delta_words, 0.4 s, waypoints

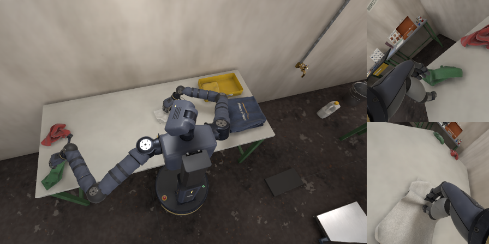R -61 1325 870, -3 100 -1, -90 -3 -44, 5, tips 16 39 123, 20 59 125, 4 59 125, -13 55 121, -28 57 109. L -720 1217 390, -13 99 -3, 97 13 19, 50, tips 15 -15 124, 21 -79 125, 4 -79 125, -13 -80 122, -28 -81 109. Base. Camera 2170, 4 87 50, 100 -5 0

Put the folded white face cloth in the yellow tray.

R left 1 up 81 near 1 tipright 1 close 5t500511496i500493498m500497499r500500501l500500500 L right 0 tipaway 0 open 1t500500500i500500500m500501500l500500500 B500500500
